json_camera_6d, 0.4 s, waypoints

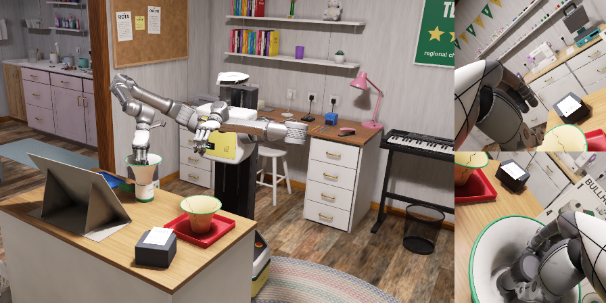R -377 54 1927, -4 94 33, -8 32 -94, 35, tips 14 23 134, 26 74 135, 7 75 135, -11 44 70. L -112 -3 1751, -18 97 -16, 25 20 95, 32, tips 15 -26 134, 25 -75 135, 7 -75 135, -11 -76 131. Base. Camera 881, 3 -94 -33
{"right": {"position": [-0.377, 0.054, 1.927], "rotation": [0.996, 0.064, -0.067, -0.084, 0.325, -0.942], "gripper": 0.035, "thumb": [0.014, 0.023, 0.134], "index": [0.026, 0.074, 0.135], "middle": [0.007, 0.075, 0.135], "ring": [-0.011, 0.044, 0.070]}, "left": {"position": [-0.112, -0.003, 1.751], "rotation": [-0.951, -0.133, 0.278, 0.248, 0.205, 0.947], "gripper": 0.032, "thumb": [0.015, -0.026, 0.134], "index": [0.025, -0.075, 0.135], "middle": [0.007, -0.075, 0.135], "ring": [-0.011, -0.076, 0.131]}, "base": [0.000, 0.000, 0.000]}

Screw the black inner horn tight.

{"right": {"position": [-0.377, 0.062, 1.931], "rotation": [0.879, 0.190, -0.438, -0.476, 0.280, -0.834], "gripper": 0.019, "thumb": [0.019, 0.065, 0.118], "index": [0.024, 0.056, 0.130], "middle": [0.006, 0.056, 0.127], "ring": [-0.011, 0.044, 0.065]}, "left": {"position": [-0.112, -0.003, 1.751], "rotation": [-0.951, -0.133, 0.278, 0.248, 0.204, 0.947], "gripper": 0.033, "thumb": [0.014, -0.026, 0.134], "index": [0.025, -0.075, 0.135], "middle": [0.006, -0.075, 0.135], "ring": [-0.011, -0.076, 0.131]}, "base": [0.000, 0.000, 0.000]}
